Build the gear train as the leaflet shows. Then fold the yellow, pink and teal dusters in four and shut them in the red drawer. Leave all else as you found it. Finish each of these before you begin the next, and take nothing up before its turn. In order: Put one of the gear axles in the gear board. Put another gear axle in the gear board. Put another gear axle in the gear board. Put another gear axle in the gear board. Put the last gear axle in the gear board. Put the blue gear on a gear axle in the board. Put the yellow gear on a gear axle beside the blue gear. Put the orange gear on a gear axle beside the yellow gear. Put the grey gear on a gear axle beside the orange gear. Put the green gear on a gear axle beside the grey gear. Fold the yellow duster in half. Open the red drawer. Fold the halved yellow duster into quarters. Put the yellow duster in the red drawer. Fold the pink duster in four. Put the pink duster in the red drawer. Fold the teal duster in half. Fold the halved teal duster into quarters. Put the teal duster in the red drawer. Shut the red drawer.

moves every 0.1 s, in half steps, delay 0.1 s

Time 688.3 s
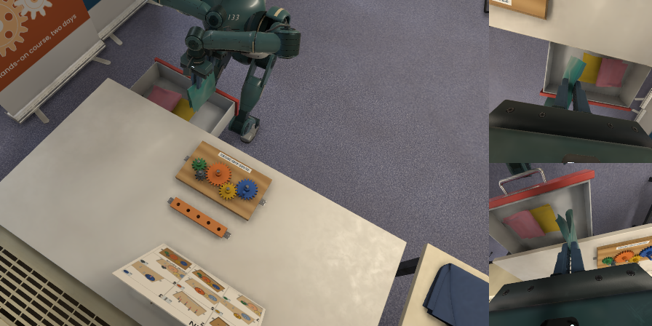C564 R479748465485596474586500450004e417686507 L468748444494599490414500550011e545685442

hold
hold
hold
hold
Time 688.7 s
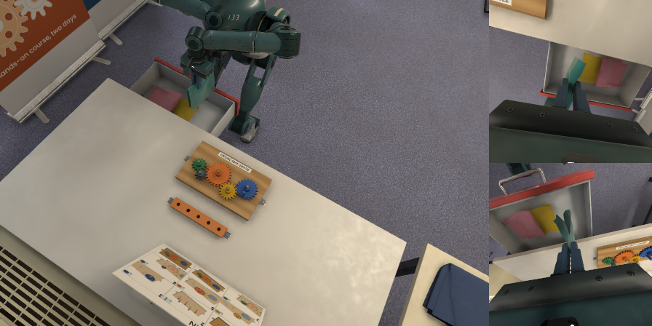C564 R479748465485596474586500450004e417686507 L468748444494599490414500550011e545685442

hold
hold
hold
hold
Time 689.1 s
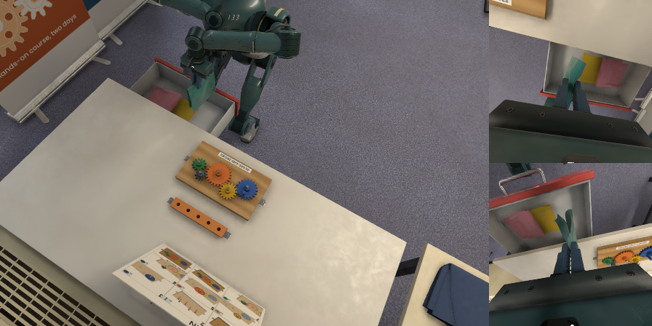C564 R479748465485596474586500450004e417686507 L468748444494599490414500550011e545685442

hold
hold
hold
hold
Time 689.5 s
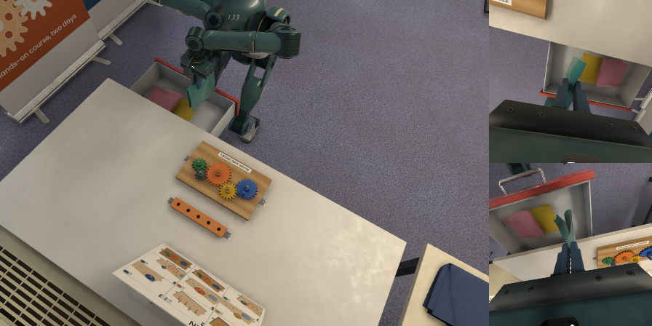C564 R479748465485596474586500450004e417686507 L468748444494599490414500550011e545685442

hold
hold
hold
hold
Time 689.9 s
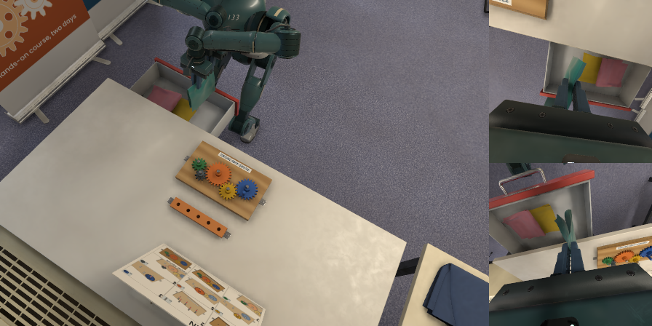C564 R479748465485596474586500450004e417686507 L468748444494599490414500550011e545685442

hold
hold
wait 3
R502504500 L502504500
R504510498 L502510498
